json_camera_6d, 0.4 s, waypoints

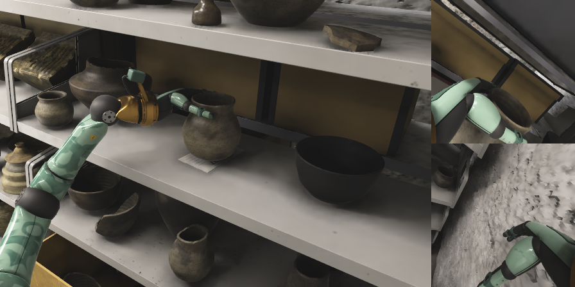R 193 356 237, -5 90 44, 98 -5 21, 81, tips 13 -10 103, 18 89 104, 3 90 105. L -4 -73 722, 97 22 -11, -20 43 -88, 80, tips 13 7 104, 18 -86 105, 3 -84 107. Camera 1661, 5 -90 -44
{"right": {"position": [0.193, 0.356, 0.237], "rotation": [-0.215, -0.439, 0.873, 0.975, -0.051, 0.214], "gripper": 0.081, "thumb": [0.013, -0.010, 0.103], "index": [0.018, 0.089, 0.104], "middle": [0.003, 0.090, 0.105]}, "left": {"position": [-0.004, -0.073, 0.722], "rotation": [0.146, -0.874, -0.463, -0.199, 0.433, -0.879], "gripper": 0.080, "thumb": [0.013, 0.007, 0.104], "index": [0.018, -0.086, 0.105], "middle": [0.003, -0.084, 0.107]}}

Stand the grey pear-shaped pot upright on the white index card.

{"right": {"position": [0.193, 0.355, 0.237], "rotation": [-0.215, -0.439, 0.872, 0.975, -0.053, 0.214], "gripper": 0.081, "thumb": [0.013, -0.010, 0.103], "index": [0.018, 0.089, 0.104], "middle": [0.003, 0.090, 0.105]}, "left": {"position": [-0.004, -0.072, 0.722], "rotation": [0.148, -0.876, -0.459, -0.198, 0.429, -0.881], "gripper": 0.081, "thumb": [0.013, 0.011, 0.103], "index": [0.018, -0.090, 0.104], "middle": [0.002, -0.089, 0.105]}}
